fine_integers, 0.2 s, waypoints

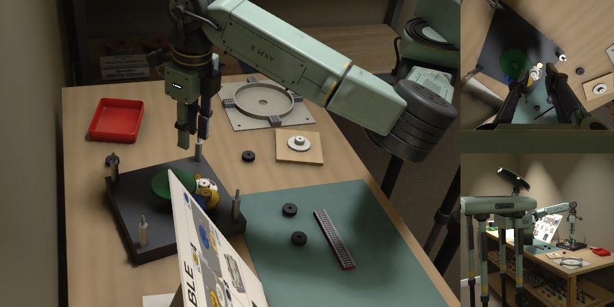R 725 66 146, -1 -2 -100, -70 -71 2, 31. Base. Camera 883 787 703, -24 -74 -63, -97 25 7
72493,6569,14619,28910,-11821,-58,3101,0,0,0

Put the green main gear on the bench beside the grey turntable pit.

75435,9936,14119,29029,-11789,35,3102,8,36,5
